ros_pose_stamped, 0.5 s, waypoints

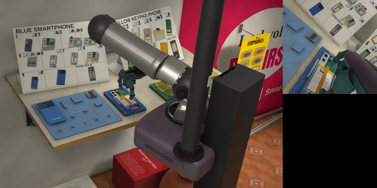R 521 -220 54, 1 -1 -100, 97 -24 1, 43, tips 16 6 122, 15 84 119, 7 43 75, -10 40 66, -21 39 60. Base. Camera -525 971 1042, 53 -66 -53, -75 -66 7
pose: {position: {x: 0.5210, y: -0.2202, z: 0.0543}, orientation: {x: 0.788, y: 0.616, z: 0.001, w: 0.005}}
gripper: {position: 0.0428}
thumb: {thumb_x: 0.0155, thumb_y: 0.0059, thumb_z: 0.1220}
index: {index_x: 0.0148, index_y: 0.0840, index_z: 0.1189}
middle: {middle_x: 0.0066, middle_y: 0.0435, middle_z: 0.0746}
ring: {ring_x: -0.0098, ring_y: 0.0401, ring_z: 0.0662}
little: {little_x: -0.0214, little_y: 0.0390, little_z: 0.0596}
base: {forward: 0.0000, left: 0.0000, turn_left: 0.000}

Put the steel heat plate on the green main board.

pose: {position: {x: 0.5654, y: -0.1999, z: 0.0546}, orientation: {x: 0.643, y: 0.765, z: 0.007, w: 0.002}}
gripper: {position: 0.0277}
thumb: {thumb_x: 0.0159, thumb_y: 0.0182, thumb_z: 0.1089}
index: {index_x: 0.0163, index_y: 0.0744, index_z: 0.1082}
middle: {middle_x: 0.0066, middle_y: 0.0435, middle_z: 0.0716}
ring: {ring_x: -0.0098, ring_y: 0.0401, ring_z: 0.0642}
little: {little_x: -0.0214, little_y: 0.0390, little_z: 0.0576}
